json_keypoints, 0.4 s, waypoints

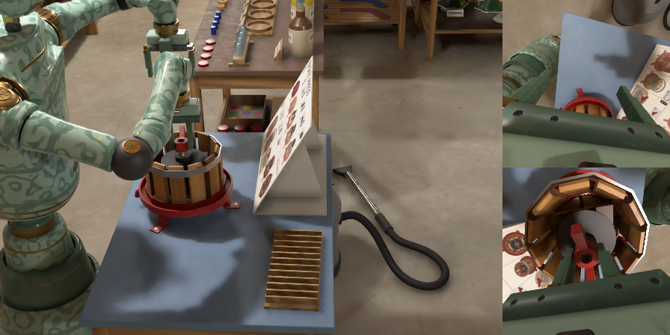R 443 -52 990, 0 0 -100, -100 6 0, 35. L 407 243 1057, 0 0 -100, 99 -12 0, 110. Base. Camera 602 -1648 1915, 1 85 -53, 100 -4 -4
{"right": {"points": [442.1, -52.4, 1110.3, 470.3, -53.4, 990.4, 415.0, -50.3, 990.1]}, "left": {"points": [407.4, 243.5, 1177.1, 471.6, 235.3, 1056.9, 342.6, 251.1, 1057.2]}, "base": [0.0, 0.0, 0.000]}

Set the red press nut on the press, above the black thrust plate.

{"right": {"points": [442.8, -51.0, 1109.5, 458.1, -68.3, 989.6, 429.0, -33.5, 989.5]}, "left": {"points": [407.7, 243.6, 1177.0, 471.9, 235.4, 1056.8, 342.9, 251.2, 1057.1]}, "base": [0.0, 0.1, 0.000]}
